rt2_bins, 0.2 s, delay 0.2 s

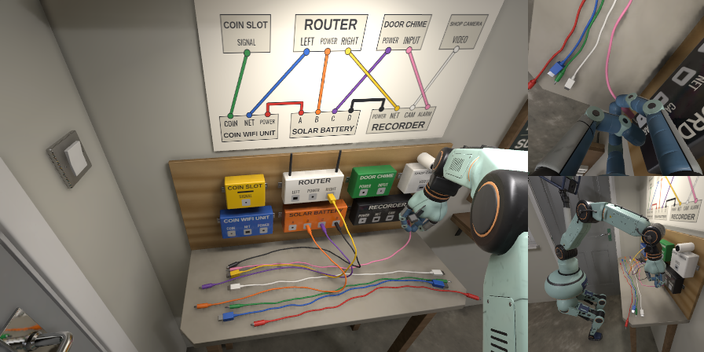R 524 -325 877, 11 0 -99, 99 -1 11, 12, tips 0 28 100, 6 5 145, -7 2 145. Base. Head -8 34. Camera 69 198 1428, 82 -11 -56, -13 -99 0

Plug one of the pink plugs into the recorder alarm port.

0 132 129 123 127 123 128 219 128 128 128 128 128 128 128 128 128 128 128 128 128 128
